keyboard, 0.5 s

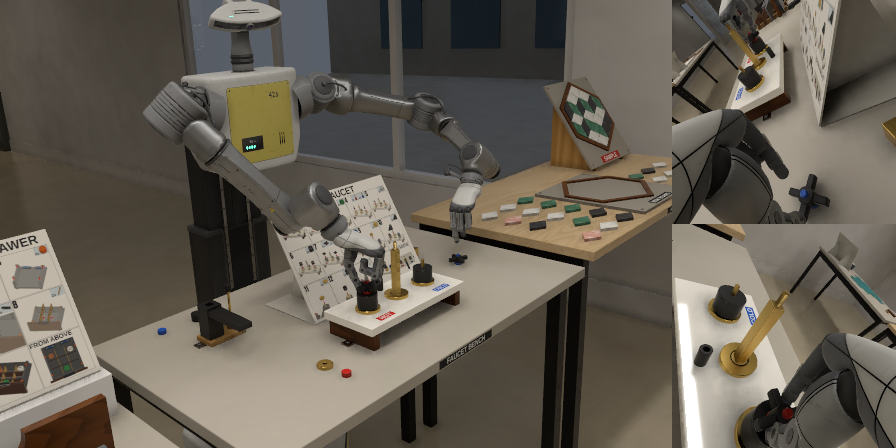R 37 598 1422, 1 100 -1, 100 -1 0, 6, tips 16 34 134, 17 65 135, 7 49 68, -11 46 60. L 320 635 1847, 0 100 0, 44 0 90, 22, tips 14 -24 134, 16 -78 136, 7 -47 80, -11 -44 71. Base. Camera 717, -2 30 95, 100 6 0

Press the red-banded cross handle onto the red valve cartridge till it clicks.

R> d1 r18 s1 x6 thumb 1 0 0 index 0 -1 0 L> d1 f1 s1 x1
